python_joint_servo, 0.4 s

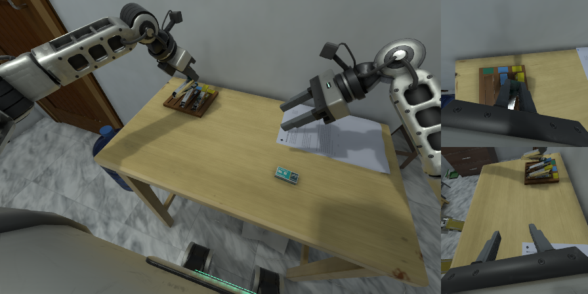R joints 51 23 -38 87 -94 90 -52, 479 -32 113, -10 70 -71, 99 13 0, 60. L joints 65 54 -60 91 -110 64 9, 588 268 106, 53 -24 -82, -41 -91 0, 18. Torso joints 305. Base. Head 18 52. Camera 111 23 420, 58 18 -79, 30 -95 0
right.servo_j([0.898, 0.393, -0.656, 1.511, -1.641, 1.572, -0.902])
right.gripper.move(0.060)
left.servo_j([1.134, 0.938, -1.053, 1.584, -1.911, 1.118, 0.154])
left.gripper.move(0.018)
torso.move(0.305)
base.move(0.000, 0.000, 0.000)
head.move(0.306, 0.913)

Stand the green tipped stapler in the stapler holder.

left.servo_j([1.184, 0.909, -1.085, 1.430, -2.034, 1.124, 0.351])
left.gripper.move(0.014)
